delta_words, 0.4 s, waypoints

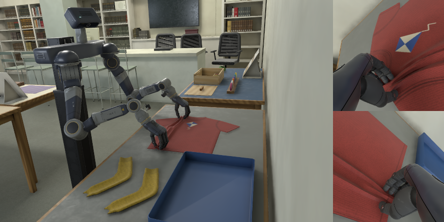R -63 583 1182, 0 100 0, 95 0 -32, 23, tips 15 24 124, 21 62 126, 4 62 125, -12 60 122, -28 65 109. L 72 583 1577, 1 100 0, -95 1 32, 23, tips 15 -25 125, 21 -63 126, 4 -63 125, -12 -60 122, -28 -59 109. Base. Camera 599, -2 32 95, 100 5 0

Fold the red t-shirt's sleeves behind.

R left 1 down 4 away 1 tipaway 0 close 18t500510500i500490501m500492500r500491500l500490500 L down 4 ccw 1 close 18t500489499i500510499m500508500r500508500l501508500 B500500500
